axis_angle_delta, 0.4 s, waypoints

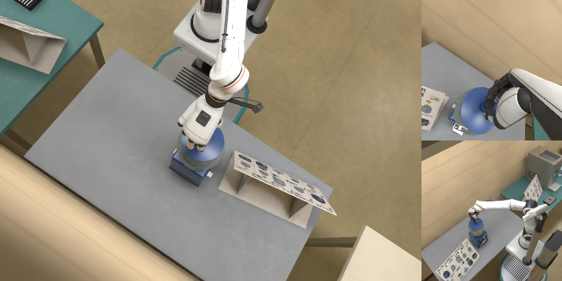R 536 247 1163, -18 2 -98, 98 -5 -18, 21, tips 21 45 176, 34 88 177, 9 87 176, -14 60 79, -31 60 72. Base. Camera 898 313 2263, -31 -3 -95, -52 84 14

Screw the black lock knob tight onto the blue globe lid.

position: 0.0 -0.2 0.0; rotation: -0.02 0.01 -1.00 42.6; gripper: 0.7; thumb: 0.6 3.4 -1.3; index: -0.3 -1.7 -0.5; middle: -0.1 -1.3 -0.5; ring: -0.1 0.1 0.0; little: 0.1 -0.1 0.0
base: 0.1 0.0 0.0
